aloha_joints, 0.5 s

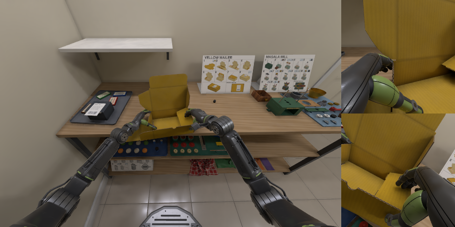R joints 24 22 -23 112 27 -63 22, 539 -100 71, 29 31 -90, 90 22 37, 65, tips 14 7 124, 21 86 125, 4 87 125, -11 96 121, -28 89 109. L joints 22 29 -29 91 48 -20 30, 594 113 30, 39 -70 -60, -89 -11 -44, 96, tips 31 11 123, 21 -99 126, 4 -106 125, -13 -107 122, -28 -104 103. Torso joints 368. Base. Head 0 43. Camera 100 3 542, 73 0 -68, 0 -100 0
[0.386, 0.500, -0.505, 1.583, 0.833, -0.350, 0.525, 1.00, 0.031, 0.011, 0.123, 0.021, -0.099, 0.126, 0.004, -0.106, 0.125, -0.013, -0.107, 0.122, -0.028, -0.104, 0.103, 0.412, 0.391, -0.393, 1.955, 0.467, -1.100, 0.387, 0.68, 0.014, 0.007, 0.124, 0.021, 0.086, 0.125, 0.004, 0.087, 0.125, -0.011, 0.096, 0.121, -0.028, 0.089, 0.109, 0.368, 0.000, 0.000, 0.000, 0.001, 0.751]

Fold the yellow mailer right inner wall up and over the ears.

[0.329, 0.236, -0.267, 1.695, 0.410, -0.808, 0.745, 1.00, -0.007, 0.020, 0.115, 0.027, -0.096, 0.127, 0.004, -0.106, 0.125, -0.013, -0.107, 0.122, -0.028, -0.104, 0.103, 0.419, 0.392, -0.397, 1.920, 0.488, -1.125, 0.387, 0.67, 0.016, 0.008, 0.125, 0.021, 0.084, 0.125, 0.003, 0.088, 0.126, -0.013, 0.078, 0.121, -0.028, 0.086, 0.109, 0.367, 0.000, 0.000, 0.000, 0.001, 0.751]
